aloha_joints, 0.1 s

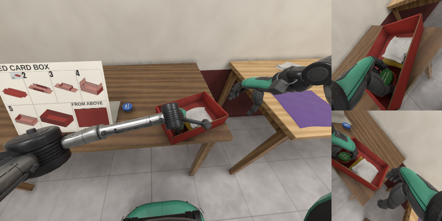R joints 7 51 16 127 61 -87 3, 434 -319 975, 1 -1 -100, 94 34 0, 72, tips 15 3 124, 21 90 125, 4 91 125, -12 91 121, -28 92 108. L joints 62 16 -81 103 25 -78 63, 442 -97 836, 0 0 -100, -93 36 1, 43, tips 15 -17 124, 21 -75 125, 4 -75 126, -12 -68 122, -28 -70 109. Torso joints 256. Base. Head -5 42. Camera 131 -7 1307, 66 -6 -75, -9 -100 1
[1.086, 0.286, -1.416, 1.799, 0.439, -1.363, 1.108, 0.45, 0.015, -0.017, 0.124, 0.021, -0.075, 0.125, 0.004, -0.075, 0.126, -0.012, -0.068, 0.122, -0.028, -0.070, 0.109, 0.120, 0.895, 0.279, 2.218, 1.069, -1.513, 0.046, 0.75, 0.015, 0.003, 0.124, 0.021, 0.090, 0.125, 0.004, 0.091, 0.125, -0.012, 0.091, 0.121, -0.028, 0.092, 0.108, 0.256, 0.000, 0.000, 0.000, -0.087, 0.734]

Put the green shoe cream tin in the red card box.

[1.083, 0.286, -1.418, 1.795, 0.436, -1.359, 1.108, 0.29, 0.017, -0.036, 0.121, 0.020, -0.062, 0.123, 0.005, -0.068, 0.123, -0.012, -0.068, 0.122, -0.028, -0.070, 0.109, 0.120, 0.895, 0.279, 2.218, 1.069, -1.513, 0.046, 0.75, 0.015, 0.003, 0.124, 0.021, 0.090, 0.125, 0.004, 0.091, 0.125, -0.012, 0.091, 0.121, -0.028, 0.093, 0.108, 0.256, 0.000, 0.000, 0.000, -0.086, 0.734]
